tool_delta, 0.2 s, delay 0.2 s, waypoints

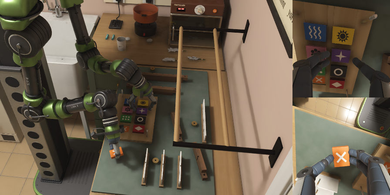R -119 1032 753, 5 100 -8, -29 9 95, 35, tips 0 -26 144, 12 26 146, -12 26 146. L -12 1034 1008, -1 100 -1, 100 1 -9, 56, tips 0 36 145, 12 -36 146, -12 -36 146. Base. Camera 1091, 0 69 72, 100 -1 0

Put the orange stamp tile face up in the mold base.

R483507498504473565485t500514496i500489497m500489497 L487523479493486453501t500501501i500499500m500499500 B500500500
